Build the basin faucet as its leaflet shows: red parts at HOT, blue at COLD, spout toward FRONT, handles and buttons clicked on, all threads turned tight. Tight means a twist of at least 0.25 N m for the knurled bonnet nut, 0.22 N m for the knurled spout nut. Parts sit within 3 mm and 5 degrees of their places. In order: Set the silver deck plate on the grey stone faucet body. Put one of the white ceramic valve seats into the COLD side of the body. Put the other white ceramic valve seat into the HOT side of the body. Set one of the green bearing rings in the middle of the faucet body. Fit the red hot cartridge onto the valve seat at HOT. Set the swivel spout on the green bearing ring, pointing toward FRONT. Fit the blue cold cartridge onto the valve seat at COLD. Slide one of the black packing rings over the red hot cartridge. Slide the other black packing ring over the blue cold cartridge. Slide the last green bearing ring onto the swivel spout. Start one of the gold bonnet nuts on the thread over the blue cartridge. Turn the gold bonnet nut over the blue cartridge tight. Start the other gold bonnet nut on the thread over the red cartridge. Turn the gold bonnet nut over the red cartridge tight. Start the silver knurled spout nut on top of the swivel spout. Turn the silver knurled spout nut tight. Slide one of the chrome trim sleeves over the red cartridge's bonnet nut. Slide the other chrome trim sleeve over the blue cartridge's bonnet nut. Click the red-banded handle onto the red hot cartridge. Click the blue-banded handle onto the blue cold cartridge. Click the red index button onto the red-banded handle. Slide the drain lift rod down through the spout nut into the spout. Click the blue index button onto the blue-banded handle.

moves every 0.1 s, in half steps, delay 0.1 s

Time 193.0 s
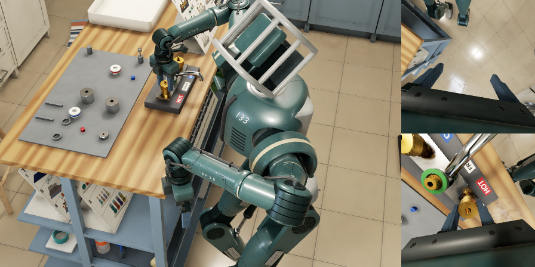C545 R467854660500600500571500430040e533791693 L483811485500600500524500403110e544749441

hold
R500502500500490500511
R500502500500476500500
R500500500501444501500e504502501
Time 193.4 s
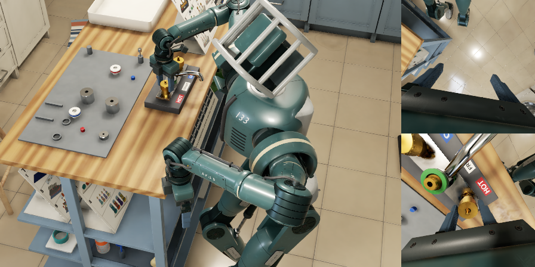C545 R467854660500600500574499433050e533791693 L483811485500600500524500403110e544749441

R500500500500412503500
R500500500500398500500
R500500500500396500500e501502501
R497500500500396500500
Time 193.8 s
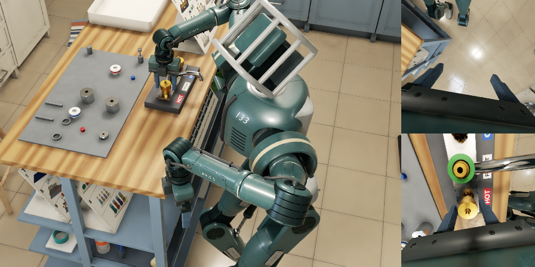C545 R468854660500600500600500490051e534790693 L483811485500600500524500403110e544749441

R499500501500394500500
R500500500500394500500e501500501
R500500500501396501500
R500500500501396501500
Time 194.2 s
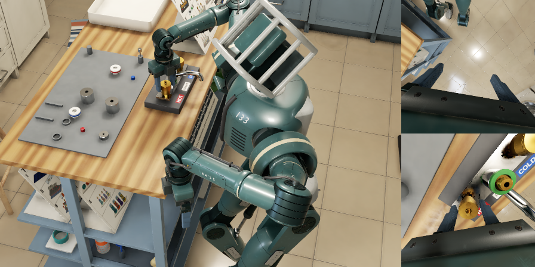C545 R467854660500600499577500564051e533791693 L483811485500600500524500403110e544749441

R500500500500396500500e501502501
R500500500500396500500
R500500500500394500500
R501500499500394500500
